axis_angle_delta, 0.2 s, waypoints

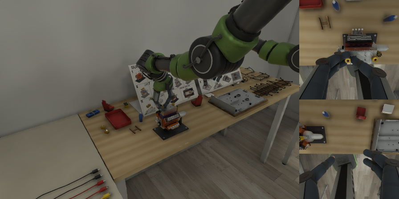R 445 -267 1011, 0 0 -100, -24 -97 0, 65, tips 0 -42 145, 12 40 146, -12 40 146. L 566 -24 939, 1 1 -100, -45 -89 -1, 2, tips 0 11 145, 12 -6 146, -12 -11 147. Base. Camera 114 616 1421, 55 -67 -50, -78 -63 -3

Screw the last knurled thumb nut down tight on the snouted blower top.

right position: 0.0 0.0 0.0; rotation: 0.54 -0.80 -0.27 0.4; thumb: 0.0 0.0 0.0; index: 0.0 0.0 0.0; middle: 0.0 0.0 0.0
left position: -0.4 0.2 0.0; rotation: -0.01 -0.02 -1.00 37.0; gripper: 0.0; thumb: 0.0 -0.5 -0.2; index: 0.0 0.1 -0.2; middle: 0.0 0.6 -0.2
base: 0.0 0.0 0.1
